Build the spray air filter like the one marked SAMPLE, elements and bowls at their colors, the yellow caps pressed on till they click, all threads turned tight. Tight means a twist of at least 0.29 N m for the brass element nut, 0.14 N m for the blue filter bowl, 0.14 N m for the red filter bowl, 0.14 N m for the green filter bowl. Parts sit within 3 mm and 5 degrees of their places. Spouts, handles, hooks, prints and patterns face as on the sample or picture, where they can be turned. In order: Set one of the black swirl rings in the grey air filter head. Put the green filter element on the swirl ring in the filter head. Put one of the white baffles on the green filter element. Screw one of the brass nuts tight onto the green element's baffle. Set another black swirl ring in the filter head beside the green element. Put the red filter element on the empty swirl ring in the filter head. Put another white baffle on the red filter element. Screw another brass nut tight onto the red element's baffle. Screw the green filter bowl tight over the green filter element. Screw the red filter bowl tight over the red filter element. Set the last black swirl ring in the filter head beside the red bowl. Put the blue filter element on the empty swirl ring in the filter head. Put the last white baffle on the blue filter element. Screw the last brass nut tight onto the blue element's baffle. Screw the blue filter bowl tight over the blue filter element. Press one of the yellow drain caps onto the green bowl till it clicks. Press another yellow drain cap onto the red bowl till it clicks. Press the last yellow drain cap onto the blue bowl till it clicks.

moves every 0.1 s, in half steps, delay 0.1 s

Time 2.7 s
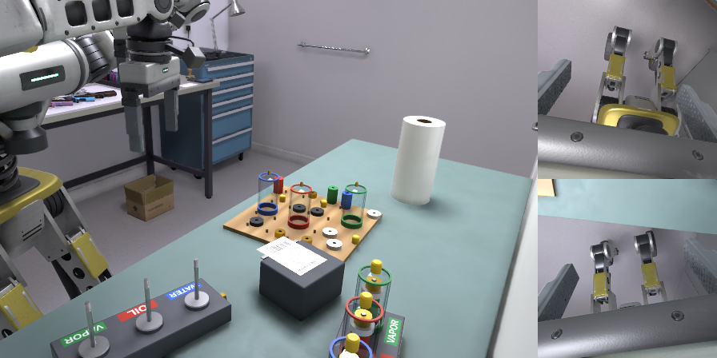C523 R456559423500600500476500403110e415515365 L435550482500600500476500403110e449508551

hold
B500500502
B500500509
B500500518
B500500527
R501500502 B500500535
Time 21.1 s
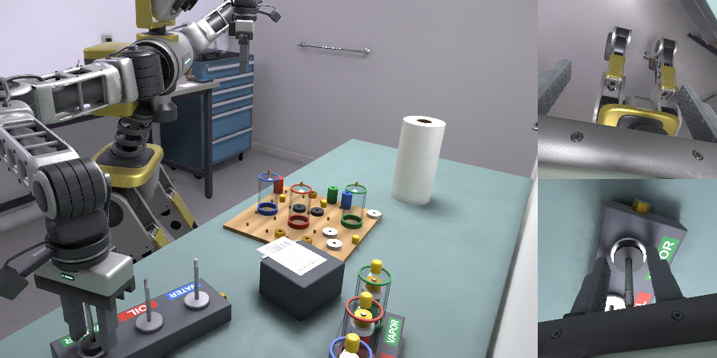C523 R449604358500600500406500534038e402546412 L485550564500600500501500400110e482507635

R517418526500496500500e492484502
R530418543500496500500e494488502
R547434563500494500500e498494501
R555456577501492502500
R562476583501492502500e506482498
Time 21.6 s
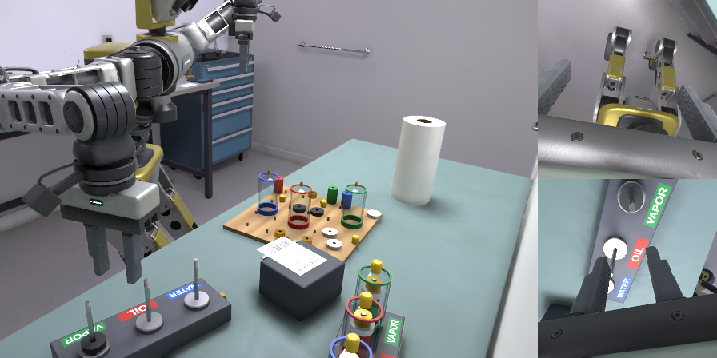C523 R459586371500600500404500529038e401543413 L485550564500600500501500400110e482508635

R565490587502492499494
R565498589502492499500
R563500589500492500500
R563502589502492499500
R563502589502492499500e541508483
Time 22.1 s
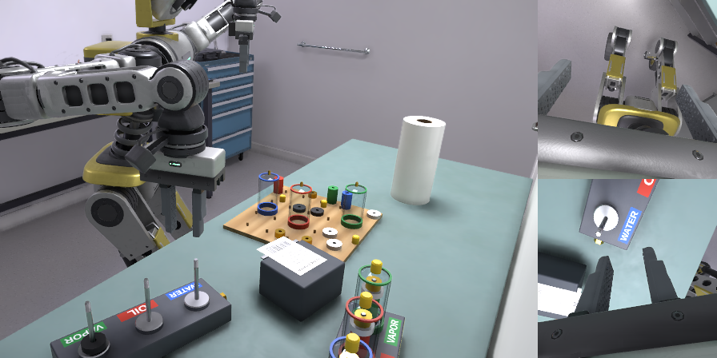C523 R476584396500600500402500521032e407540410 L485550564500600500501500400110e482507635

R565502589502492499500
R565502587500492500500
R563502587500492500500
R563502589502492499500
R565500589502492499500
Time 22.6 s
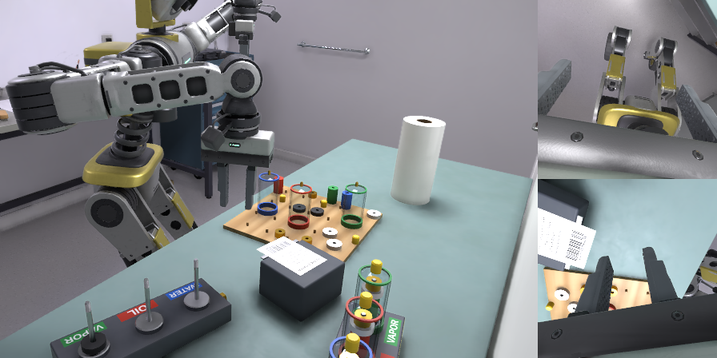C523 R494585420500600500401500514032e425541405 L485550564500600500501500400110e482507635

R565500587500492500500
R563502587500490500500
R563502589501490497500
R563502589501492497500
R563502587500492500500
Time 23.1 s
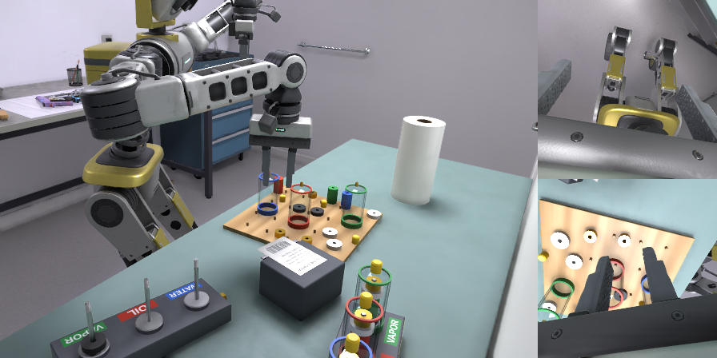C523 R512585445500600500400500505032e452542407 L485550564500600500501500400110e482507635

R565502587500492500500
R565500589502492499500
R563500587502492499500e593498549
R563504587499492498500e587496557
R563510587499492498500e583502564
